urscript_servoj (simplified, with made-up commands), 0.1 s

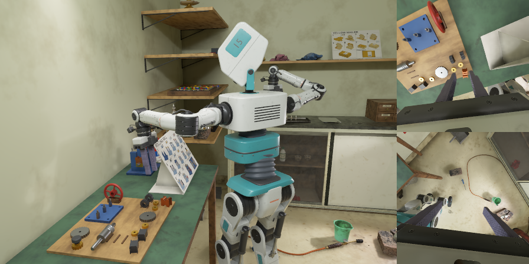R joints 168 83 -135 118 -66 115 -143, 300 -400 338, 0 0 -100, 0 -100 0, 128. L joints 84 132 -83 121 -82 98 24, 115 539 180, -12 -8 -99, 57 -82 -1, 41. Torso joints 388. Base. Camera -1046 962 659, 84 -49 -24, -51 -86 -2
right: servoj([2.9364, 1.4404, -2.3533, 2.0567, -1.1519, 2.0069, -2.4965])
right: rq_move(0)
left: servoj([1.4697, 2.3118, -1.4552, 2.1166, -1.4357, 1.7080, 0.4241])
left: rq_move(174)
set_torso([0.388])
set_base([0.000, 0.000, 0.0000])

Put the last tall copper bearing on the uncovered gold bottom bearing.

right: servoj([2.9367, 1.4319, -2.3516, 2.0510, -1.1464, 2.0059, -2.4970])
left: servoj([1.4741, 2.4298, -1.5205, 2.2311, -1.4509, 1.6747, 0.3969])
set_torso([0.386])
set_base([0.000, 0.000, 0.0001])
